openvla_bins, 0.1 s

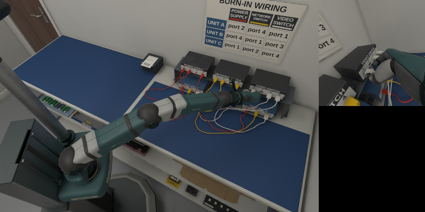R 480 -75 1016, 43 -32 85, 89 30 -34, 5, tips 15 35 123, 15 64 126, 6 45 63. Base. Camera 1819, -10 -61 -78

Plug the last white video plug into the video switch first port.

128 128 128 128 128 128 0 128 128 128 128 128 128 128 128 128 128 128 128
